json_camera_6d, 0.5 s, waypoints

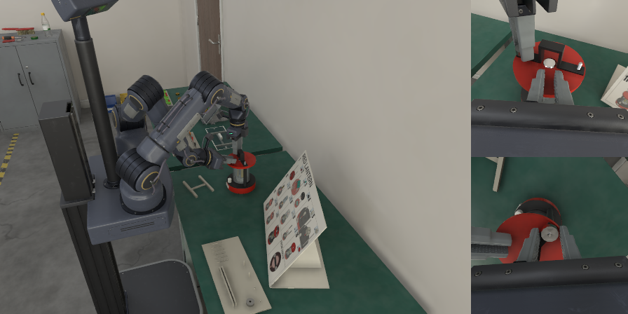R 9 -33 1598, 0 85 53, 47 -47 75, 30. L -16 11 1539, 77 7 64, 55 43 -71, 14. Base. Camera 983, -1 -85 -53
{"right": {"position": [0.009, -0.033, 1.598], "rotation": [-0.884, -0.246, 0.396, 0.467, -0.473, 0.747], "gripper": 0.030}, "left": {"position": [-0.016, 0.011, 1.539], "rotation": [0.326, -0.899, -0.292, 0.553, 0.432, -0.712], "gripper": 0.014}, "base": [0.000, 0.000, 0.000]}

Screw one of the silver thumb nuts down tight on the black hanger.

{"right": {"position": [0.008, -0.065, 1.572], "rotation": [-0.891, -0.238, 0.386, 0.454, -0.480, 0.751], "gripper": 0.030}, "left": {"position": [-0.017, 0.016, 1.541], "rotation": [0.343, -0.896, -0.281, 0.553, 0.435, -0.711], "gripper": 0.014}, "base": [0.000, 0.000, 0.000]}
